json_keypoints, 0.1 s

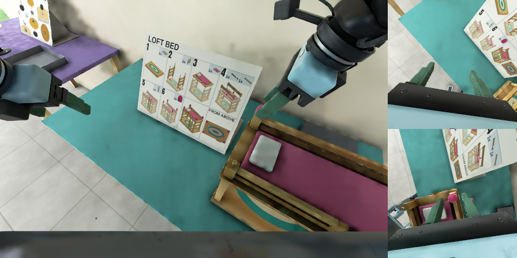R 432 -148 280, 17 27 -95, 84 -54 -1, 44. L 430 276 267, 42 3 -91, 7 -100 0, 84. Base. Head 0 53. Camera 201 0 504, 60 0 -80, 0 -100 0
{"right": {"points": [412.1, -179.9, 393.9, 404.9, -130.6, 280.2, 458.8, -165.3, 279.8]}, "left": {"points": [379.4, 272.6, 375.9, 433.7, 224.7, 267.1, 426.4, 328.2, 267.3]}, "base": [0.0, 0.0, 0.000], "head": [0.001, 0.924]}

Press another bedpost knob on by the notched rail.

{"right": {"points": [412.5, -187.1, 422.1, 403.9, -137.8, 308.4, 458.1, -172.1, 307.6]}, "left": {"points": [379.3, 272.7, 375.8, 433.6, 224.7, 266.9, 426.3, 328.3, 267.2]}, "base": [-0.1, 0.0, 0.000], "head": [0.003, 0.924]}
